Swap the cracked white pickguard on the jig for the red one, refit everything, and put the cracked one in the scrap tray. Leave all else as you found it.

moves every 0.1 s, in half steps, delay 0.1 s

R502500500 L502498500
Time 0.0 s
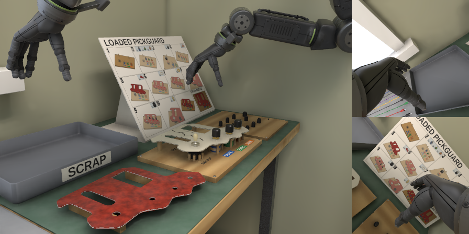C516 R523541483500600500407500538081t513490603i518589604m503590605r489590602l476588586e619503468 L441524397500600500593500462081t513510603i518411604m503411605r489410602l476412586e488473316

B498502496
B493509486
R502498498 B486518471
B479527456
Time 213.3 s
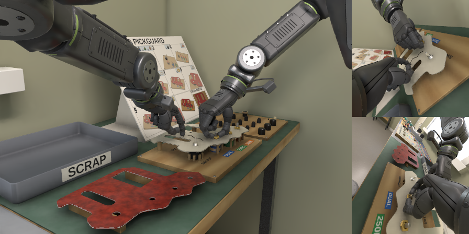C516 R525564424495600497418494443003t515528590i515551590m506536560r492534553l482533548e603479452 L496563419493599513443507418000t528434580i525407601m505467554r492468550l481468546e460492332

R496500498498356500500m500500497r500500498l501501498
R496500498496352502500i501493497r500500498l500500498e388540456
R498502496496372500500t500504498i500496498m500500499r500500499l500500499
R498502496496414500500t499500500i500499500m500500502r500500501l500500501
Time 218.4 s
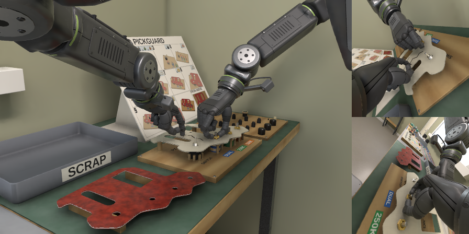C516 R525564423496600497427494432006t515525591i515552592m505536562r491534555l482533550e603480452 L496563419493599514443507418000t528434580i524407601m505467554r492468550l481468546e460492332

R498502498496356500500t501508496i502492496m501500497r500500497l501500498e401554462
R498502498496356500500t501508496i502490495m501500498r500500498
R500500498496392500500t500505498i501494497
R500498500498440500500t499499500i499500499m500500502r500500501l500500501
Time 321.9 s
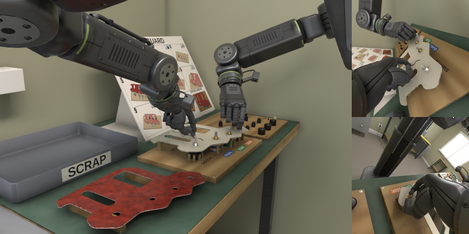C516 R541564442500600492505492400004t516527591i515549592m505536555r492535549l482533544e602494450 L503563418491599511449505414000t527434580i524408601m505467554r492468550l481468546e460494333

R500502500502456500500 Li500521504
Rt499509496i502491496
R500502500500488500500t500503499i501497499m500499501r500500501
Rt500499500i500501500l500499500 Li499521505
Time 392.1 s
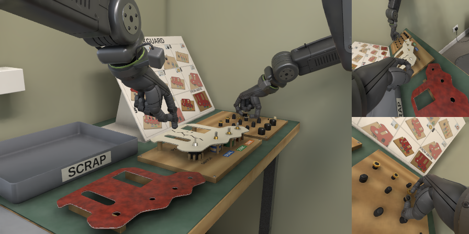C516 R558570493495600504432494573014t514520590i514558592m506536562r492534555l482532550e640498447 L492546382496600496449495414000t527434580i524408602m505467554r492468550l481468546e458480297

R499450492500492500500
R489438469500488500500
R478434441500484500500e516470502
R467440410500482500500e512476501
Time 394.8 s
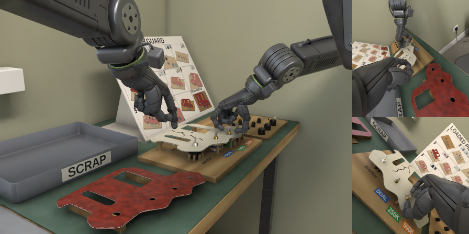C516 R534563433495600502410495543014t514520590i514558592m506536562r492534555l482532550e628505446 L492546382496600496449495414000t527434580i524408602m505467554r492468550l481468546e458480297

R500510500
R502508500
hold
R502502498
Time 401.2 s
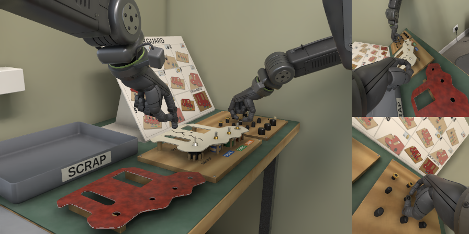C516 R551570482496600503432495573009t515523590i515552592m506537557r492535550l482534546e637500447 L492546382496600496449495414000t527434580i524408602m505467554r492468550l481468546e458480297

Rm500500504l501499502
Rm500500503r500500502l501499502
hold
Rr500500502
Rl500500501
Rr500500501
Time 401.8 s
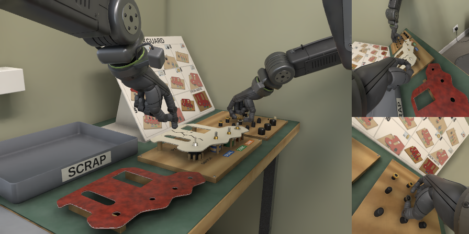C516 R551570482496600503432495573014t514521590i514558592m506536562r492535554l482532550e637500447 L492546382496600496449495414000t527434580i524408602m505467554r492468550l481468546e458480297

hold
Rr500499501
hold
R500490498
R500480498
R500462498500494500500
R501448492500490500500
R497434472500482500500
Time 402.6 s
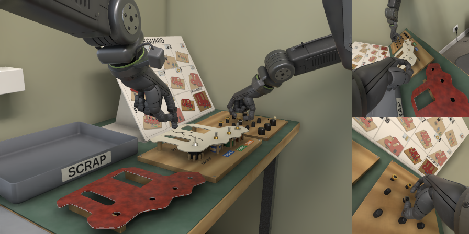C516 R551569482496600503432495573014t514521590i514558592m506536562r492534555l482532550e638499447 L492546382496600496449495414000t527434580i524408602m505467554r492468550l481468546e458480297

R490428445500478500500e517464506
R481434412500476500500e512470505
R474448387500474500500
R469466368500472500500
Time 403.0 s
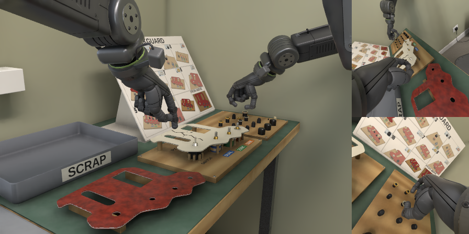C516 R550559478495600503426494567014t514521590i514558592m506536562r492534555l482532550e641494447 L492546382496600496449495414000t527434580i524408602m505467554r492468550l481468546e458480297

R468482362500470498500
R470500366500472498500
R472514378498472500500
R478530405498476500500
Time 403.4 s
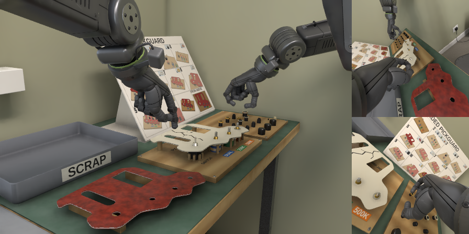C516 R545554458495600503417494555014t514521590i514558592m506536562r492534555l482532550e640494448 L492546382496600496449495414000t527434580i524408602m505467554r492468550l481468546e458480297

R487540436498480500500
R492542463500486500500
R498538482
R501530492
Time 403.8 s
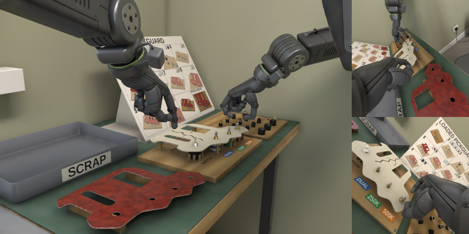C516 R541559444496600502410495544014t514521590i514558592m506536562r492534555l482532550e637499447 L492546382496600496449495414000t527434580i524408602m505467554r492468550l481468546e458480297

R502520496
hold
hold
R502502500
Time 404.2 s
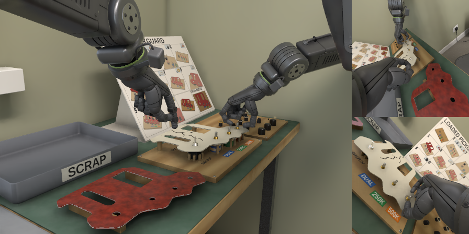C516 R541563443495600502410495542014t514521590i514558592m506536562r492534555l482532550e636501447 L492546382496600496449495414000t527434580i524408602m505467554r492468550l481468546e458480297

hold
hold
hold
R500502500
R500506502
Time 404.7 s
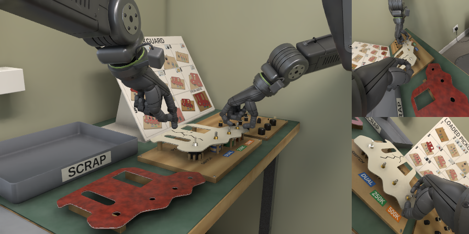C516 R541564443495600502410495542014t514521590i514558592m506536562r492534555l482532550e636501446 L492546382496600496449495414000t527434580i524408602m505467554r492468550l481468546e458480297

hold
R502506500
hold
R502502498
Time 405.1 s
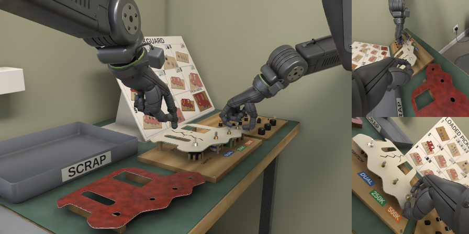C516 R541565443496600502410495542014t514521590i514558592m506536562r492534555l482532550e636501446 L492546382496600496449495414000t527434580i524408602m505467554r492468550l481468546e458480297

hold
Rt501505500i501495500
hold
Ri501495500
Ri500495500
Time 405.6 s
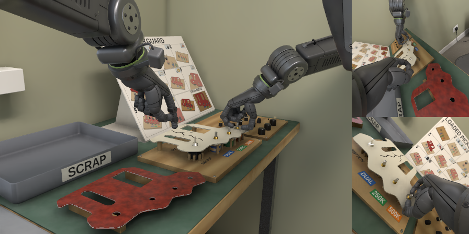C516 R541565443496600502410495542009t514524590i515555592m506536562r492534555l482532550e636501446 L492546382496600496449495414000t527434580i524408602m505467554r492468550l481468546e458480297

Ri500495500
Rt500501500i500495500
Rt500502500i501495500
Rt500500499i500498499
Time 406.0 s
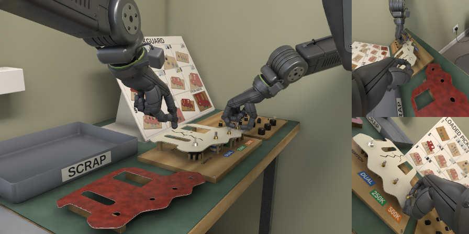C516 R541565443495600502410495542005t515526590i515550592m506536562r492534555l482532550e636501446 L492546382496600496449495414000t527434580i524408602m505467554r492468550l481468546e458480297

Rt501503498i501496497m500500498r500500498l500501498
Rm500500497l501500498
Rt501505499r500500497l501500498
Rt500504499i501495498m500500497l500500498
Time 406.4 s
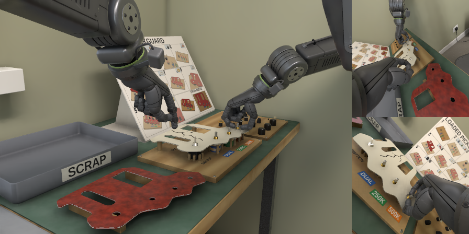C516 R541565443495600502410495542005t515526590i515550592m506537560r492534554l483533548e636501446 L492546382496600496449495414000t527434580i524408602m505467554r492468550l481468546e458480297

Rr500500498l500500498
Rm500500497r500500498l500500498
hold
Rm500500498r500500498l500501498
hold
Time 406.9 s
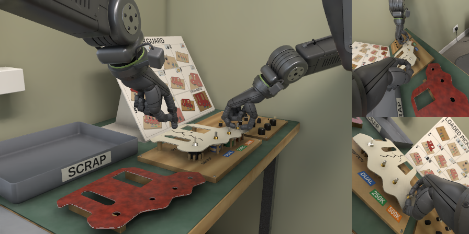C516 R541565443496600502410495542005t515526590i515550592m506537557r492533551l482533546e636501446 L492546382496600496449495414000t527434580i524408602m505467554r492468550l481468546e458480297

R500498498m500501499r500501499
R500496498i500496498l500501500
R500492498t500503499r499501500
R502488498i500497499m500500501l500500501e498488504
R502482500t501502499
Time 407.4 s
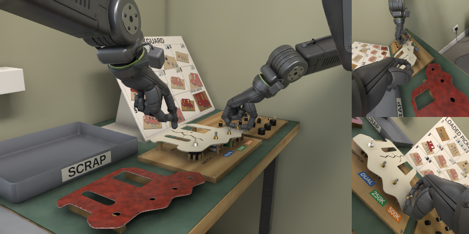C516 R541564443496600502410495542005t514526590i515549592m506537555r492534549l482534544e636501446 L492546382496600496449495414000t527434580i524408602m505467554r492468550l481468546e458480297

R502478500m500499502r500500501
R502474498
R502472498
R502470504500502500500
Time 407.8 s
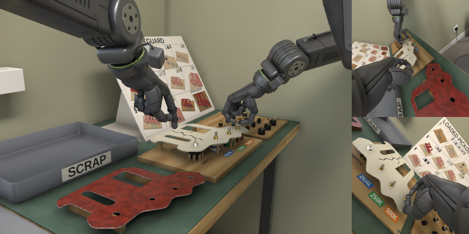C516 R541562443495600502410495542005t515526590i515549592m506537557r491534550l482534545e636499447 L492546382496600496449495414000t527434580i524408602m505467554r492468550l481468546e458480297

R502472516500508500500
R504474535500514500500
R507476551500520502500
R510482573500524502500
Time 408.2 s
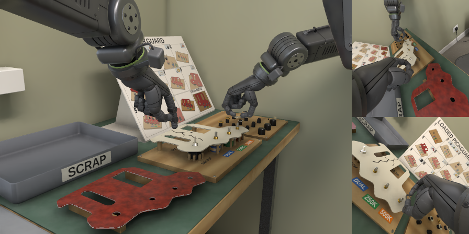C516 R541557446495600502411495546005t515525590i515549592m506536557r491534550l482534545e637497447 L492546382496600496449495414000t527434580i524408602m505467554r492468550l481468546e458480297

R514492596500526502500
R515508608502528502500
R515526608502528500500
R511542590502528500500
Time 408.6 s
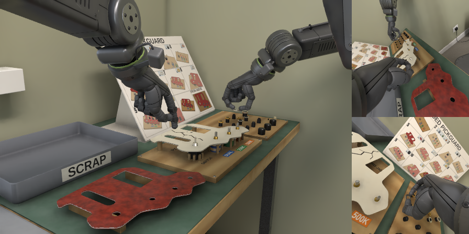C516 R543556461495600503419494558005t515525590i515549592m506536557r491534550l482534545e638496448 L492546382496600496449495414000t527434580i524408602m505467554r492468550l481468546e458480297

R508552563502528500500
R506552537502526502500e480526498
R504544517502522502500
R504534504502516502500
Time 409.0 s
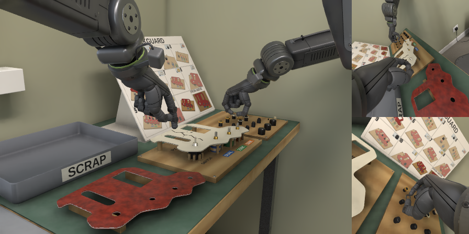C516 R544564471495600504428494569005t515525590i515549592m506536557r491534550l482534545e636499447 L492546382496600496449495414000t527434580i524408602m505467554r492468550l481468546e458480297

R502524500502510500500
hold
R500508498
hold
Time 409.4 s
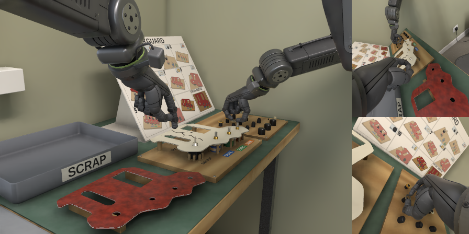C516 R544568471495600505432493573005t515525590i515549592m506536557r491534550l482534545e635501447 L492546382496600496449495414000t527434580i524408602m505467554r492468550l481468546e458480297

hold
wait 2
R502502500
R502504502
R502510502
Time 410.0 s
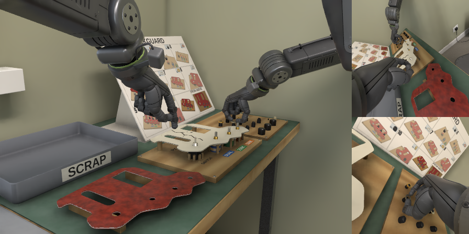C516 R544568471495600505432493573005t515525590i515549592m506536557r491534550l482534545e634501447 L492546382496600496449495414000t527434580i524408602m505467554r492468550l481468546e458480297

R502512502t499502499l500500501
Rt500501500i500499500l500500501
Rt500499500i500501500l500500499
Rt500498500i500502500l500500499
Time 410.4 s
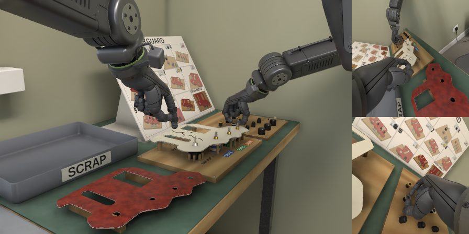C516 R544570472495600505432493573005t515526590i515549592m506536557r491534550l482534546e634502447 L492546382496600496449495414000t527434580i524408602m505467554r492468550l481468546e458480297

Rt500497500i500503500
Rt499494500i499509499m500500503r500500502l500500501
Rt499496500i499507499m500500504l500500502
Rt499498500m500500504l500500503
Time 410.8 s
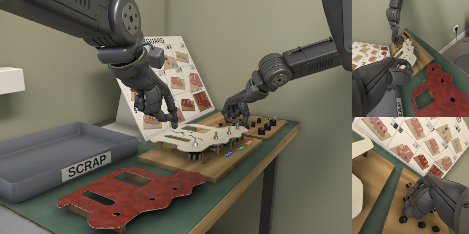C516 R544570472495600505432493573008t515523590i515552592m506536557r491534550l481534545e634502447 L492546382496600496449495414000t527434580i524408602m505467554r492468550l481468546e458480297

Rr500500502l500500501
Rl500500501
Rm499500501r500500502l501500501
Rt500501500
Rm500500501
Rr500500501l500500501
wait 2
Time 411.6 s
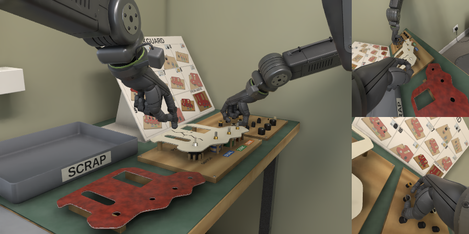C516 R544570472495600505432493573014t514521590i514558591m505536562r492534555l482534548e634502447 L492546382496600496449495414000t527434580i524408602m505467554r492468550l481468546e458480297

Rl500499501 Lt500506506i499500500m500500503
Lt498520518i498501501m500500518r500500501
Rt500499500 Lt492549526i497502502m500478544l500500501
Rl501500500 Lt488559519i497503502m500450546r500499504l501500501
Lt488554506m501451530l501499503
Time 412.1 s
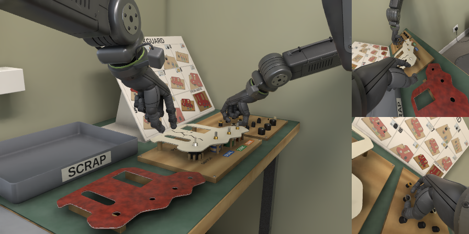C516 R544570472495600505432493573014t514521590i514558591m505536562r492534555l482533550e634502447 L492546382496600496449495414019t524465603i522408603m504459588r492468550l481468546e458480297

Lt492531499m501469508
Lt496517496m501483499l500500502
Lm500491499r500500501
Ll500500501
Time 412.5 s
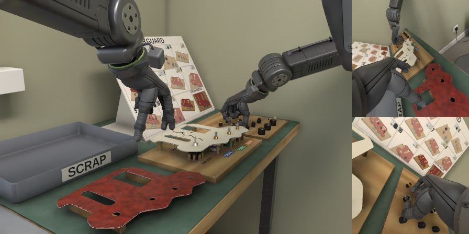C516 R544570472495600505432493573014t514520590i514558591m505536562r492534555l482533550e634502447 L492546382496600496449495414081t513508604i520411604m505414605r492467554l482468549e458480297

Lr500499501
L504498502t499492501i500503501m500504500r500499501
R500492498 L508498515t500489501i500509501m500510500
R500486498 L517500532500500498500i500511501m500512500
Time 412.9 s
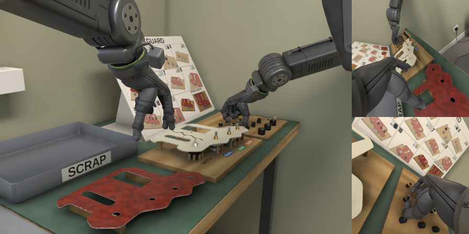C516 R544570472495600505432493573014t514520590i514558591m505536562r492534555l482533550e634502447 L492546382496600496449495414080t513506604i520413605m505413605r492466555l482467550e458480297

R502478498 L525500551t500494501i500504500m500505500
R502472500 L533500568502500498500i500504499m500504500
R502466500 L539502587502500498500t500495500i500501500m500501500
R502466498 L548502603504500498500t500491500i499503500m500504500r500500498l501500499
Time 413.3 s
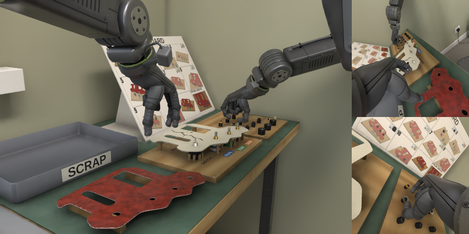C516 R544567472495600505432493573014t514520590i514558591m505536562r492534555l482533550e634501447 L496546390497600496449495414063t513498605i520422605m505422605r492466555l482467550e456481305

R502474498 L552506614t500499500i500502500m500501500r500500501l501500500e507516629
L556508618504500498500t500503500i500501500r500500501e516516634
L556514618504502498500l500500501e525518631
L554520616504502496500e532522622
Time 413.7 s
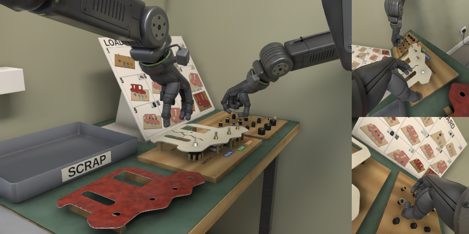C516 R544563472495600505432493573014t514520590i514558591m505536562r492534555l482533550e635499447 L503547407498600497448497414059t513496605i520424605m505424605r492466555l483467550e457483324

L549528608e537526610
L543536593504500498500t500501500
L533542568504500498500
L524544545
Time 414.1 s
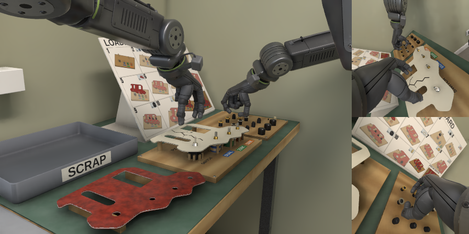C516 R545563472495600505432493573014t514520590i514558591m505536562r492534555l482533550e635499447 L511552424500600498448498415061t513497605i520424605m505424605r492466556l482467550e462487341

L512542523
L505534509
L502526502
L500516498
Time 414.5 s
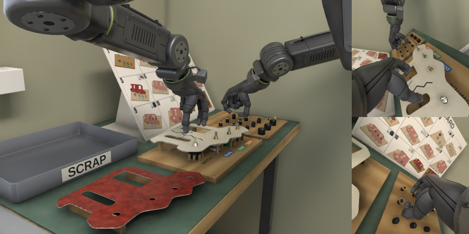C516 R545563472495600505432493573014t514520590i514558591m505536562r492534555l482533550e635499447 L513558429500600499447499415061t513497605i520424605m505424605r492466556l482467550e465491347

L500510498
hold
hold
hold
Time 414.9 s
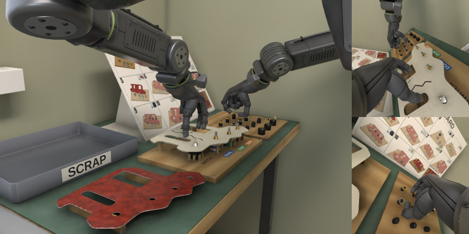C516 R545563472495600505432493573014t514520590i514558591m505536562r492534555l482533550e636499447 L513560429500600499448500415061t513497605i520424605m505424605r492466556l482467550e466493348

hold
hold
hold
R498498498 L498498496
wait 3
L500500498
L498508498
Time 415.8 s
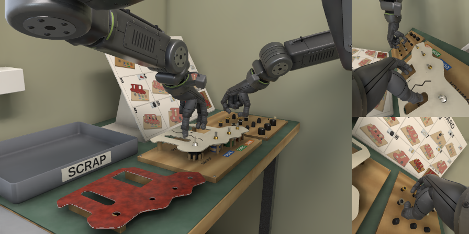C516 R544563472495600505432493573014t514520590i514558591m505536562r492534555l482533550e635499447 L512560428500600499448500415061t513497605i520424605m505424605r492466556l482467550e465493347

L496516498
L496520498
L498518498t500498500i500502500m500502500
L498518498t500496500l500500499
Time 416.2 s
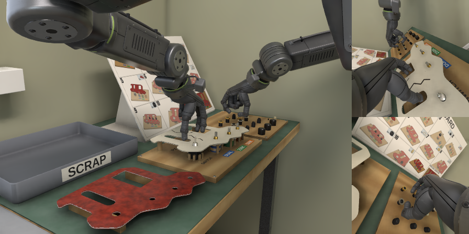C516 R544563472495600505432493573014t514520590i514558591m505536562r492534555l482533550e635499447 L512562428500600499447500415061t513497605i520424605m505424605r492466556l482467550e466494347

L500520496t500499500l500500499
L500516496t500495500i500503500m500503500r500500499
Lt500501500i500501500m500501500r499500500l500500501
Lt500501500r499500500l500500501
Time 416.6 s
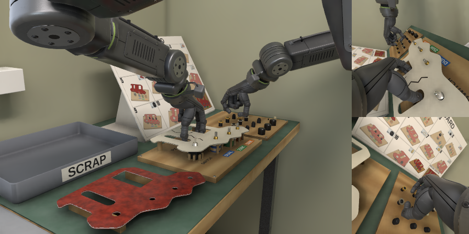C516 R544563472495600505432493573014t514520590i514558591m505536562r492534555l482533550e635499447 L512565428500600499448500415055t513494605i520427605m505427605r492466555l482467550e466495347

Lt500498500i500503500m500503500r500500501
Lt500491500i500508500m500508500r501500500
Lt500489500i500512500m500512500
Lt500489500i500499500m500510500
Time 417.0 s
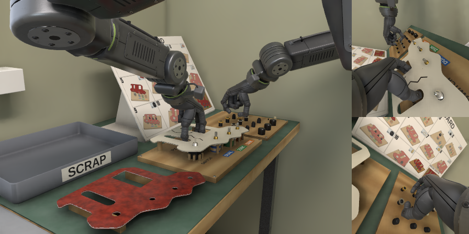C516 R544563472495600505432493573014t514520590i514558591m505536562r492534555l482533550e635499447 L512565428500600499448500415046t513490605i520431605m505432605r492466556l482467550e466496347

Lt500496500i500502500m500499500r500500499l500500499
Lt501489498i499506499m500500499r500500498l501500498
Lt501484497i499511499m500504498r500500497
Lm500506498l501500498
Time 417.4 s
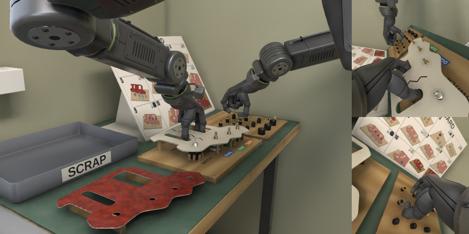C516 R544563472495600505432493573014t514520590i514558591m505536562r492534555l482533550e635499447 L512565428500600499448500415041t513487604i520431605m505435605r492466554l482467549e466496347

Lt501484497i499514498m500508498r500500498l501500498
Lm500507499r500500498
Lr500500498l500500498
Li499510499r500500498l500500498
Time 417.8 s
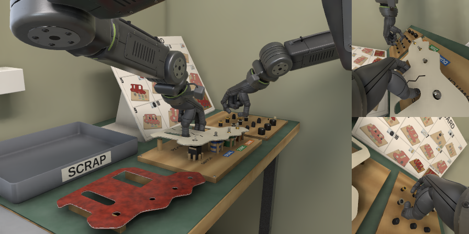C516 R544563472495600505432493573014t514520590i514558591m505536562r492534555l482533550e635499447 L512565428500600500448500415034t513483604i520435604m505439604r492467552l483467547e466496347

hold
Lr500500498l500500498
L502496498504500500500
L502492498506500499500
L500490498508500499500r499499499l500499499
L500486496508500497500
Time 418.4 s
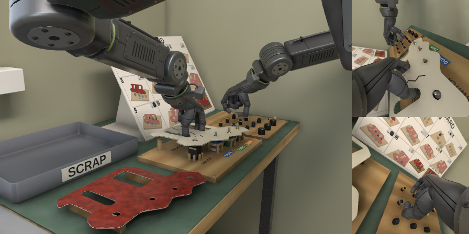C516 R544563472495600505432493573014t514520590i514558591m505536562r492534555l482533550e635499447 L512565429500600501448501415033t513483604i520435605m505439604r492467549l482467544e466496347

L500484496508500497500
L500482498508500497500
L500478498r500499499l500499499
L500476498
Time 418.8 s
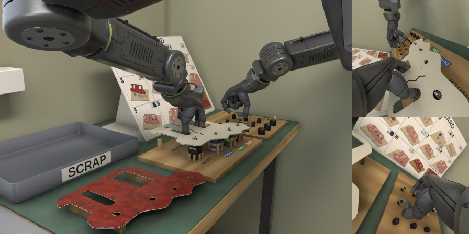C516 R544563472495600505432493573014t514520590i514558591m505536562r492534555l482533550e635499447 L512563429502600505448505415033t513483604i520435605m505439604r491466548l482466543e465496345

L500472496502500500500
L500470496e494480499
L500466498
L501468494
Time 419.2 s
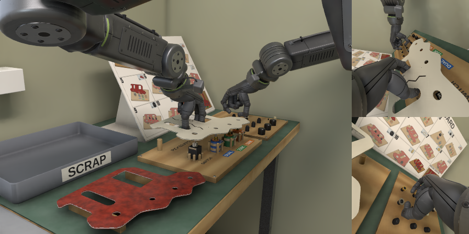C516 R544563472495600505432493573014t514520590i514558591m505536562r492534555l482533550e635499447 L512560429502600507448507415033t513483604i520435605m505439604r492465547l482465543e464494344

L494474481
L484484464500500498500
L470490445
L453494431498500498500
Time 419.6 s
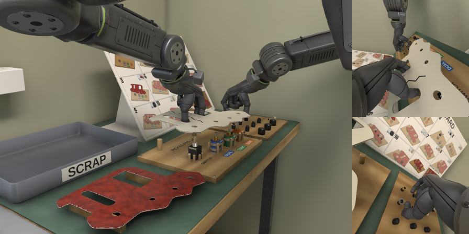C516 R544563472495600505432493573014t514520590i514558591m505536562r492534555l482533550e635499447 L511555427502600507448507415033t513483604i520435605m505439604r492465547l482465543e463491342

L432496417498498498500
L413498409
L395498411498500496500
L380498417e484480398
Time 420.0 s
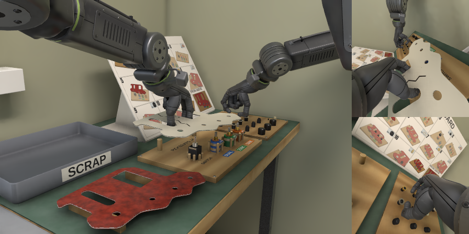C516 R544563472495600505432493573014t514520590i514558591m505536562r492534555l482533550e635499447 L504555417503600507448507415033t513483604i520435605m505439604r492465547l482465543e458489329

R500498498 L369500430498500496500e491484413
R500498498 L363500442
L358502457498498498500
L354504471498500498500
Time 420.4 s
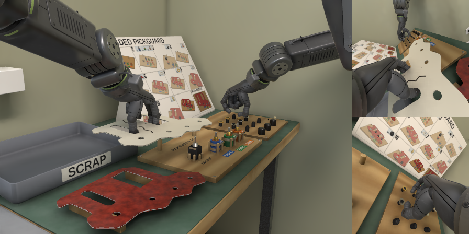C516 R544563472495600505432493573014t514520590i514558591m505536562r492534555l482533550e635499447 L483555404505600506448508415033t513483604i520435605m505439604r492465547l482465543e457487314

L353506485498500498500
L354508495498500498500
L358508507
L367508518498500498500
